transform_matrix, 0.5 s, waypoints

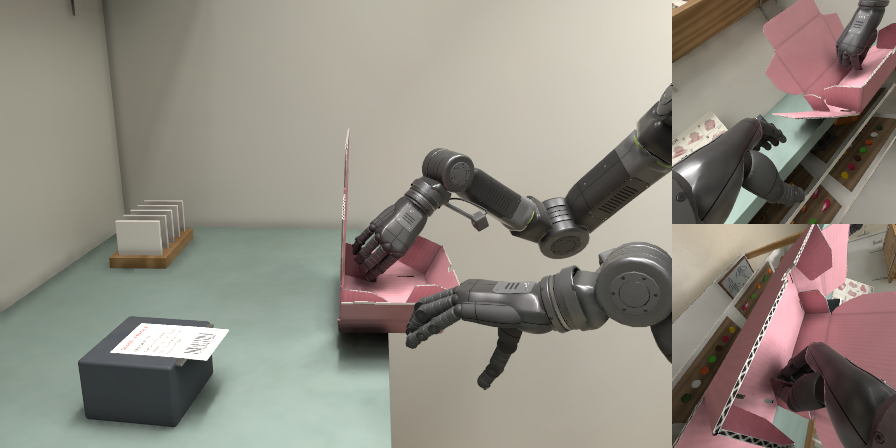R 564 -147 825, 59 -25 -77, 23 96 -14, 0, tips 15 41 124, 20 54 126, 3 50 124, -12 48 119, -28 51 109. L 432 202 854, 41 -15 -90, -85 30 -44, 74, tips 15 -4 126, 21 -91 126, 4 -94 126, -12 -94 122, -28 -94 107. Base. Camera 472 853 1200, 15 -95 -28, -99 -15 -1
right matrix: -0.775 0.229 0.589 0.564 0.094 0.964 -0.250 -0.147 -0.625 -0.139 -0.768 0.825; gripper: 0.000; thumb: 0.015 0.041 0.124; index: 0.020 0.054 0.126; middle: 0.003 0.050 0.124; ring: -0.012 0.048 0.119; little: -0.028 0.051 0.109
left matrix: -0.338 -0.846 0.411 0.432 -0.941 0.304 -0.148 0.202 0.000 -0.437 -0.899 0.854; gripper: 0.074; thumb: 0.015 -0.004 0.126; index: 0.021 -0.091 0.126; middle: 0.004 -0.094 0.126; ring: -0.012 -0.094 0.122; little: -0.028 -0.094 0.107
base: 0.000 0.000 0.000

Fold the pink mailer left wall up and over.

right matrix: -0.786 0.224 0.575 0.564 0.089 0.963 -0.254 -0.148 -0.611 -0.148 -0.777 0.816; thumb: 0.021 0.079 0.102; index: 0.019 0.030 0.114; middle: 0.005 0.041 0.119
left matrix: -0.338 -0.846 0.413 0.439 -0.941 0.305 -0.146 0.135 -0.002 -0.438 -0.899 0.893; gripper: 0.081; thumb: 0.015 0.002 0.125; index: 0.021 -0.094 0.126; middle: 0.004 -0.095 0.126; ring: -0.012 -0.095 0.122; little: -0.028 -0.096 0.107
